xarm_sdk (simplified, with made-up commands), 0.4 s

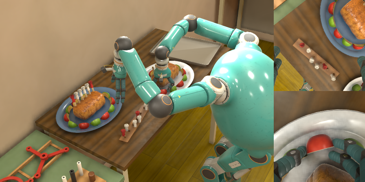R 407 104 874, 0 -1 -100, 89 46 0, 39, tips 0 -29 146, 12 30 147, -12 23 146. L 438 450 1090, 18 11 -98, 75 -66 7, 126, tips 0 75 145, 12 -74 147, -12 -74 147. Base. Camera -394 1415 2048, 47 -64 -61, -83 -56 -6
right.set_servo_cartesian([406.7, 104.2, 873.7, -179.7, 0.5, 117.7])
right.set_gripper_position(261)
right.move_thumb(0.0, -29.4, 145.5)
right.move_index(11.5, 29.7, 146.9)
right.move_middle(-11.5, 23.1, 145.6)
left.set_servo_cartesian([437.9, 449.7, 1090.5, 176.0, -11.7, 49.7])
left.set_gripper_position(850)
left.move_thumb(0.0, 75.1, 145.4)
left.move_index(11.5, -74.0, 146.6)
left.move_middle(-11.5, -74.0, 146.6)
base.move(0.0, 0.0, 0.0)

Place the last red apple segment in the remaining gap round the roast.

right.set_servo_cartesian([406.9, 104.1, 872.7, -179.7, 0.5, 117.6])
right.set_gripper_position(294)
right.move_thumb(0.0, -30.8, 145.5)
right.move_index(11.5, 32.7, 147.0)
right.move_middle(-11.5, 26.1, 145.6)
left.set_servo_cartesian([438.0, 449.6, 1090.4, 176.0, -11.7, 49.7])
base.move(-0.1, -0.1, 0.0)
